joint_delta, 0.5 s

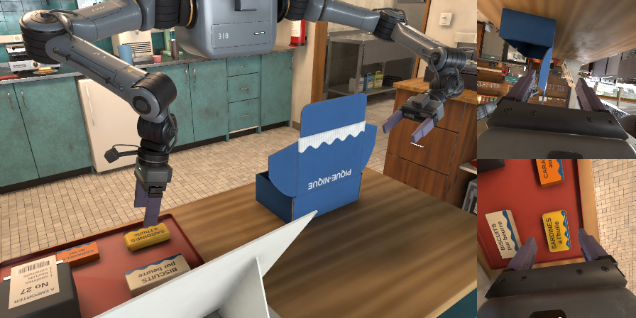R joints 68 71 -93 109 -79 -26 43, 361 -454 84, -1 -25 -97, -100 6 0, 81. L joints 66 56 -83 77 -49 47 29, 532 229 190, 0 -88 -47, 100 0 1, 80. Torso joints 558. Base. Camera 1086 -636 537, -78 47 -41, 53 85 -2

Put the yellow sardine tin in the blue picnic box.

R437465479423597473445500 B500500500
